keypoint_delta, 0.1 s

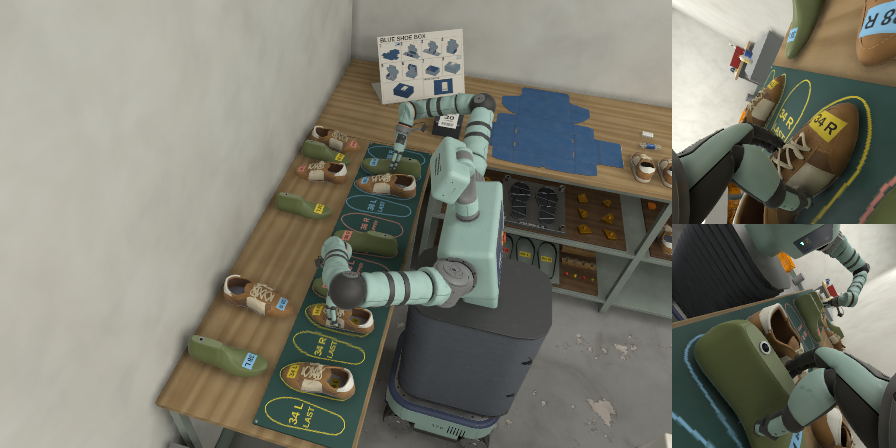R 248 1290 1610, -19 98 5, -27 0 -96, 66, tips 13 2 105, 18 80 106, 4 81 105. L 22 1319 901, 28 96 -8, 30 0 96, 59, tips 13 -5 105, 18 -77 106, 3 -76 106. Base. Camera 1348, 1 72 70, 100 -1 0

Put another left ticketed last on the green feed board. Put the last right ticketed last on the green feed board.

R491456506494501511515502477t500488499i500507499m500509500 L500475500505500512496500486t500510500i500491500m500492500 B500500500
